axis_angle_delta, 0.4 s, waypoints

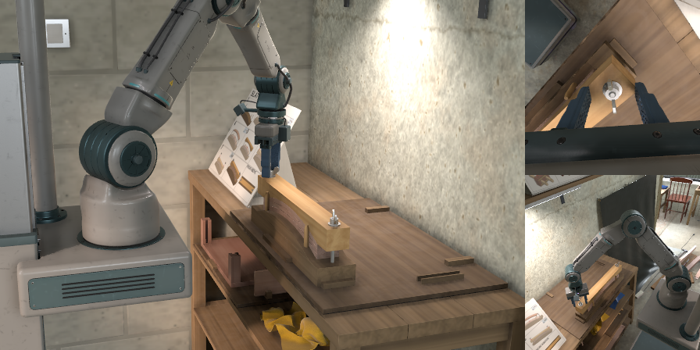R 467 313 148, 0 0 -100, 63 78 0, 54. Base. Camera -91 -1303 596, 30 92 -26, 95 -31 1

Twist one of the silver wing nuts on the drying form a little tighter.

position: 0.0 -0.4 1.8; rotation: 0.00 0.01 1.00 30.9
base: 0.0 0.0 0.0
